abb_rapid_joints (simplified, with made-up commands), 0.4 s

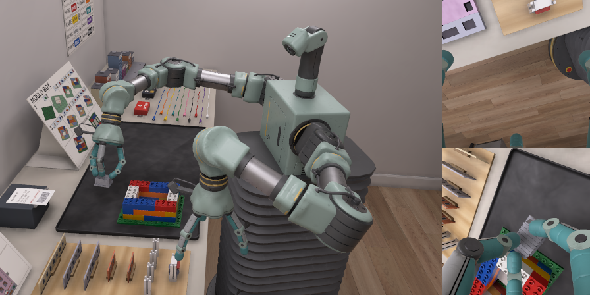R joints 97 20 -98 72 -89 68 -42, 636 2 130, 18 49 -86, -28 -81 -52, 22, tips 0 -4 144, 25 10 147, -24 11 147. L joints 112 74 -89 110 -129 139 -104, 387 420 206, 0 0 -100, 0 -100 0, 142, tips 0 82 147, 71 -41 147, -71 -41 147. Torso joints 257. Base. Camera 556 1134 843, -21 -85 -48, -98 20 8
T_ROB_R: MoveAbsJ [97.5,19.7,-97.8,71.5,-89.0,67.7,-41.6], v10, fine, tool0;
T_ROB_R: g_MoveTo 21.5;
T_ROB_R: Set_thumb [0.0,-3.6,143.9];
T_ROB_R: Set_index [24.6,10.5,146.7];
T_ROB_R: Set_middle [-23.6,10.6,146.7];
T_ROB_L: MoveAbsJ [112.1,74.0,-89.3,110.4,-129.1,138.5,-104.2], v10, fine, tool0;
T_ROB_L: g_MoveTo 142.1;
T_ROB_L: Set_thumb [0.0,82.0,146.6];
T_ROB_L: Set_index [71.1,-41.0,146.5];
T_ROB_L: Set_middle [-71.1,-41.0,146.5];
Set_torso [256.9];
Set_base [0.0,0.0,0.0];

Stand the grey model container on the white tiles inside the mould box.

T_ROB_R: MoveAbsJ [100.2,25.0,-98.3,100.5,-96.8,62.1,-19.7], v300, fine, tool0;
T_ROB_R: g_MoveTo 7.0;
T_ROB_R: Set_thumb [0.0,-3.5,144.0];
T_ROB_R: Set_index [15.7,8.7,144.1];
T_ROB_R: Set_middle [-15.3,8.8,144.0];
T_ROB_L: MoveAbsJ [112.1,74.0,-89.3,110.3,-129.1,138.5,-104.2], v10, fine, tool0;
